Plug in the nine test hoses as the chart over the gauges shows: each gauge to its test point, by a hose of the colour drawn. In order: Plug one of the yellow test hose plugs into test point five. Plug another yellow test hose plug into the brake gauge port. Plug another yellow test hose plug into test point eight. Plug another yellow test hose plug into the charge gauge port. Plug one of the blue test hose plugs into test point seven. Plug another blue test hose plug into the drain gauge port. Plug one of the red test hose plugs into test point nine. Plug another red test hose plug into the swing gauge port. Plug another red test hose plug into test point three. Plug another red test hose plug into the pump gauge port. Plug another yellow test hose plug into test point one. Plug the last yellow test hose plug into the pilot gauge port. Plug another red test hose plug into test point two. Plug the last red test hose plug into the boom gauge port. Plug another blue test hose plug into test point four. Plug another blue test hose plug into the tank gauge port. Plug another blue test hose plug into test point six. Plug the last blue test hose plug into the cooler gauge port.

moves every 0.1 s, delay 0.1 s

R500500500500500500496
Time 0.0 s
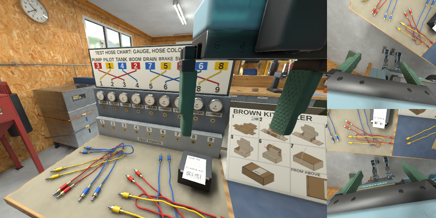C521 R520514280500600500600500501110e587497272 L431510276500600500600500501110e382484225 E499521

R505503502501500500500
R512507506502500500492
R522512511504500500500
R532517515507500500490
R540521518508500500500e540521492
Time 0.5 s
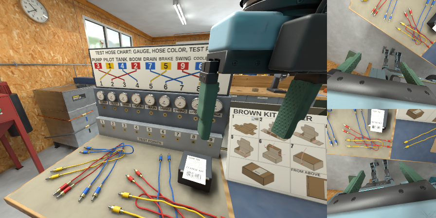C521 R527518284500600505600500501091e592500272 L431510276500600500600500501110e382484225 E499521

R545524521509500500490e543524488
R547525523510500500500e543528485
R547525523510500500490e542530482
R547525522509500500500e540531479
R547525522510500500490e537530475
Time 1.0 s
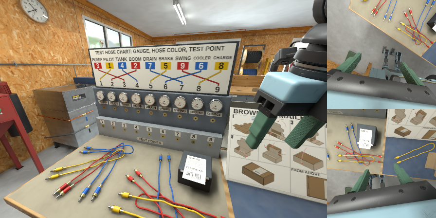C521 R552532295500597523600500501068e614514265 L431510276500600500600500501110e382484225 E499521

R547525522510500500500e535530471
R547525522510500500490e532529468
R547526522510501500500
R546525522509501500490
R547525523509500500500
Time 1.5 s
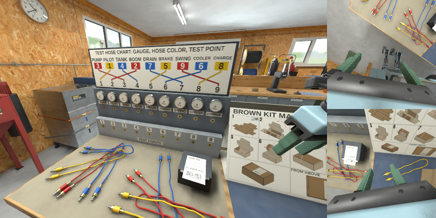C521 R578546307500592540600500501041e633531249 L431510276500600500600500501110e382484225 E499521

R547525523510500500492
R545524521510500500500
R540521518509500500497
R531517515507500500500
R522512511505500500500
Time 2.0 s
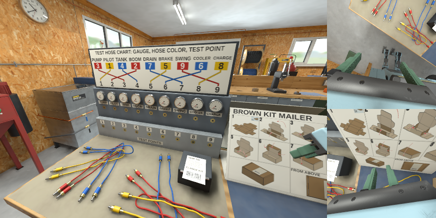C521 R602559318500584554600500501027e641542231 L431510276500600500600500501110e382484225 E499521

R513507506
hold
R500500501
hold
hold
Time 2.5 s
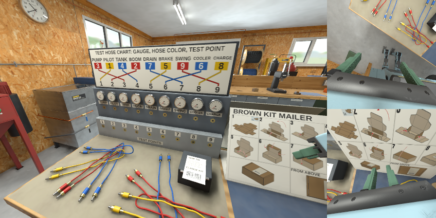C521 R606561321500582557600500501027e642543226 L431510276500600500600500501110e382484225 E499521

hold
L498500500501499500500
L494500501501498500500
L490500502502497500500e496502493
L486500503503496500500e495502490
L482500502504495500500e493504487
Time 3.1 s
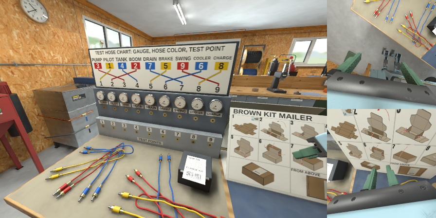C521 R606561321500582557600500501027e642543226 L428510277500600503600500504110e381485223 E499521

L478500502505495500500e492505485
L475501503505494500500e490507484
L472502503506492499500e489508483
L468504502506492499500e488511480
L465505501506492499500e487513480
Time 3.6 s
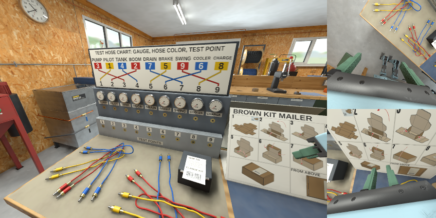C521 R606561321499582557600500501027e642543227 L415510279501599513599497516110e376488215 E499521

L463506501507492499500e486515480
L461508500507491499500e486517479
L461511500506492499500e486519480
L461514500506492499500e485522481
L461517501506493499500e485525482
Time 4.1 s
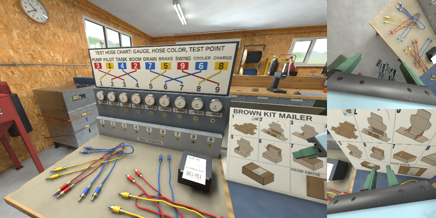C521 R606561321499582557600500501027e642544227 L394515279501597525595492531110e368497204 E499521

L463521501506494498500e485527484
L465523502505495498500e486528487
L468525504505495499500e487529490
L473528506505497499500e487530494
L477530509505498499500e488530497
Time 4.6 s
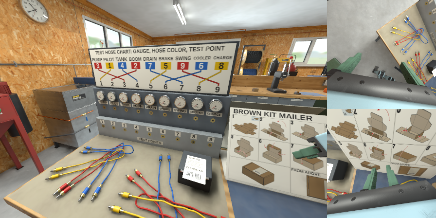C521 R606561320499582557600500501027e642543227 L375527281501594535591484539110e360512196 E499521

L481531512504499499500e489530501
L487531514503501500500e490529505
L492529516503503501500e491528508
L496528519504504501500e492528511
L501527521504504502500e493526513
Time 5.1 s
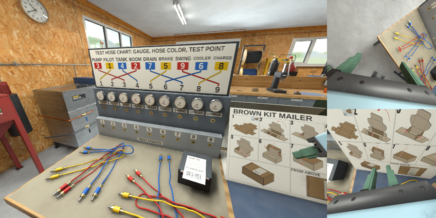C521 R606561321499582557600500501027e642543227 L367544288503591542591480536110e354528198 E499521

L505524522503505503500e495520516
L509521523503506503500e496518517
L511519523503507503500e497516519
L513515523504507504500e497513518
L515513522504507505500e499511518
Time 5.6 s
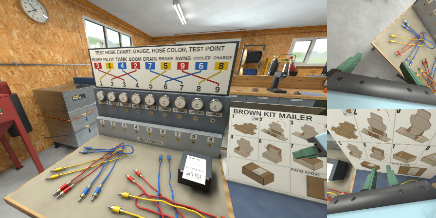C521 R606561321500582557600500501027e642543227 L371556301504588547595483524110e351540207 E499521

L516509521504507505500
L516508520503507505500
L515506519504506505500
L515504516504506505500e502503515
L514503514503506505500
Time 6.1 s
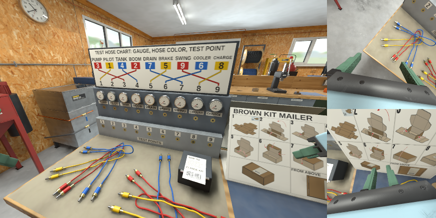C521 R606561320500582557600500501027e642543227 L379560312502585553599491511110e351545217 E499521

L512502512502505505500
L511502511502504504500
L509500509502504503500
L507500506502503503500
L505500504501502502500
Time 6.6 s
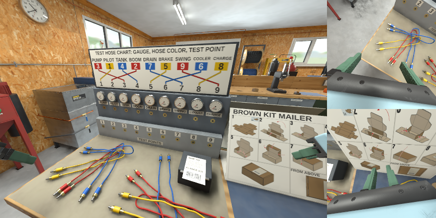C521 R606562321500582557600500501027e642544227 L385562318500583556600499502110e352548224 E499521

L503500503501501501500
hold
hold
hold
R500496500501500500500 L500497499
R500490500e500494499 L500490499e501495501
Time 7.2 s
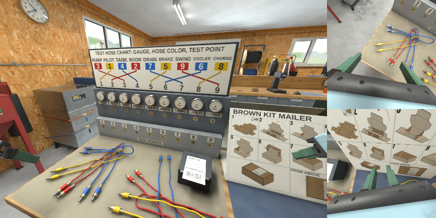C521 R606562321500582557600500501027e642544227 L386562319499582558600500501110e352548226 E499521

R500482499e500490501 L500482500e502493503
R500478499e499489503 L500477500501500500500e503493506
R500483500500500500500e500490502 L500482500e502494504
R500485500e499490501 L500485500e502490502
R500484500e499488501 L500485500e502488502
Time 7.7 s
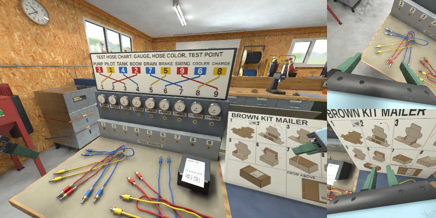C521 R606559322499581558600500501027e642545229 L386558320499581558600500501110e353551229 E499521

R500482500e499485501 L500481500e502486502
R500480500e499483500 L500480500e502484501
R500478500501500500500e499481499 L500478500e502483501
R500478500e499481499 L500478500e502482500
R500478499e499480499 L500478500501500500500e502482500
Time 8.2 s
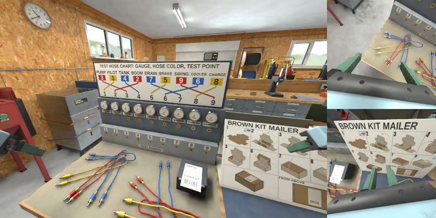C521 R606560326500581559600500501027e641548234 L386560324499581558600500501110e354555235 E499521

R500482499e499483500 L501482500e502485499
R500484500e498486501 L500484500e503487500
R500484501e498484500 L500483500e504485500
R500486501499500500500e497483499 L500486500499500500500e504485500
R500492501e497486499 L500493501498500500500e504487499
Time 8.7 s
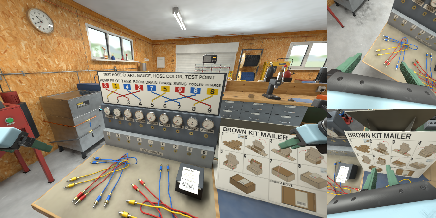C521 R606562333500581559600500501027e640551240 L386562331500581559600500501110e355559241 E499521

R500501501499500500500e498496500 L500501501e504496500
R500504501499500500500 L500504501499500500500
hold
hold
R500497499
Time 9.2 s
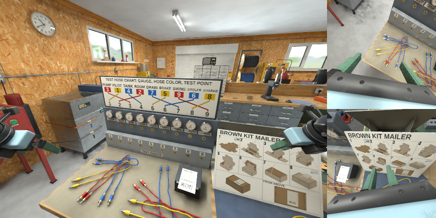C521 R606568338499582557600500501027e639555245 L386568336500582557600500501110e357563246 E499521

E500501
E501516
E502544
E504574
E504590
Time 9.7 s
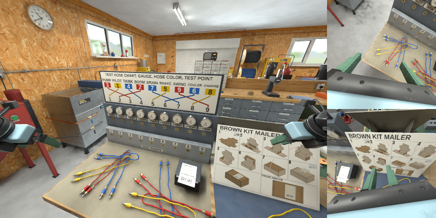C524 R606566338500582557600500501027e639553245 L386566337500582557600500500110e357561247 E499524

E504585
E503559
hold
hold
hold
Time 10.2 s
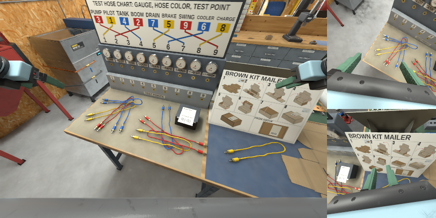C546 R609557341501582557600500499027e640545247 L389557344501582557600500498110e357553255 E500546

hold
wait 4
L501500502501500501500
L502500506503501501500
L503500510504502501500
L504500513505502502500
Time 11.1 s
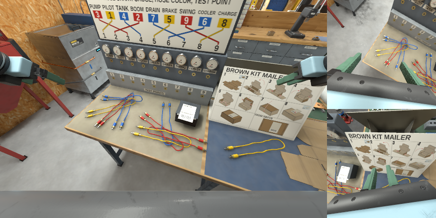C547 R609557341501582558600500499027e640545247 L389557346501581559600501498110e357553256 E500547

L506500515507502503500e502502504
L508500518509503503500e502501504
L509499521510504504500e503503505
L511499523511505504500e504505506
L514498525513506505500e504505506
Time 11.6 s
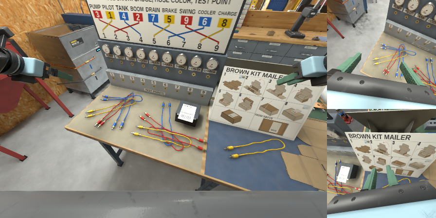C547 R609557341501582558600500499027e640545247 L393557355500572569600507493110e359555258 E500547

L517498525514507506500e504506507
L521495526515508507500e505506508
L525494525516510508500e506506509
L530493524518512509500e506506509
L535494522519513509500e507508509
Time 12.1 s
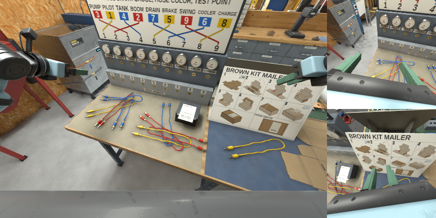C547 R609557341501582558600500499027e640545247 L403555369504551586596522483110e362558263 E500547

L541491518520515510500e508508510
L547491514520517511500e508507510
L553494509520518511500e509509511
L558492502522520512500e509508510
L564496494522523513500e510509510
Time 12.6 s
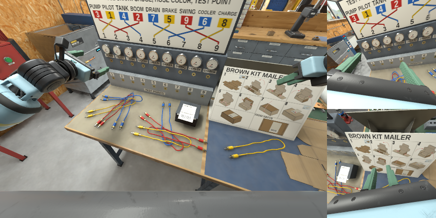C547 R609557341501582558600500499027e640545247 L427551378524520595582548470110e366562269 E500547

L568499485522524513500e511509511
L571503476522526513500e511509511
L574505467522528513500e512507512
L575506459522530512500e514506513
L574505451521532511500
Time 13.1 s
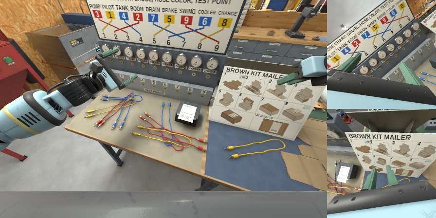C547 R609556341501582557600500499027e640545247 L464551368564493577550580466110e373566275 E500547

L570505444520533510500
L565505439520534509500e519499520
L558505436518535509500e521496522
L550509435516535511500e522491523
L541514435516535514500e524487524
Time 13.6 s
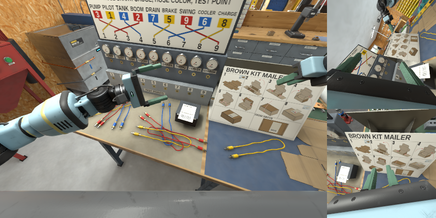C547 R609557341501582557600500499027e640545247 L501554337597489521515597481110e382567285 E500547

L531521437516534516500e524484523
L521528441515533518500e524483522
L510533446514531519500e525482520
L500537454514529521500e524481518
L492538463514527523500e524480516
